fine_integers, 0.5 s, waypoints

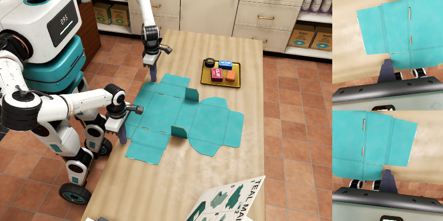R 406 -228 12, 0 0 -100, -8 -100 0, 0. L 436 170 13, 0 0 -100, -8 -100 0, 0. Base. Camera 718 -825 889, -15 66 -73, 98 21 -1
40629,-22824,1225,-31379,1226,23,0,43604,17011,1323,-31363,1258,-17,0,0,0,0

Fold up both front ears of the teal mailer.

40658,-21610,1451,-31373,1225,14,0,43485,15960,1509,-31363,1237,-18,0,-1,9,2
